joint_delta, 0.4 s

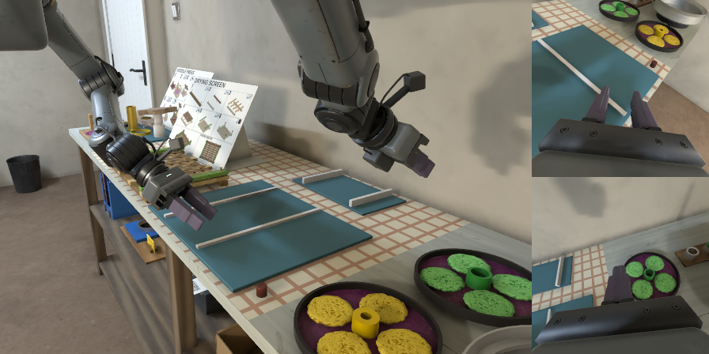R joints 89 69 -124 106 -3 -37 -74, 599 -395 210, 82 -7 -57, -8 -100 0, 0. L joints 37 25 -109 108 28 -39 -140, 313 -110 71, 51 -66 -56, -79 -61 0, 40. Torso joints 513. Base. Camera 50 -813 418, 48 81 -33, 86 -50 0

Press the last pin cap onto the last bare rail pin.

R500500500500500501500500 L501355547361383505561500 B500500500
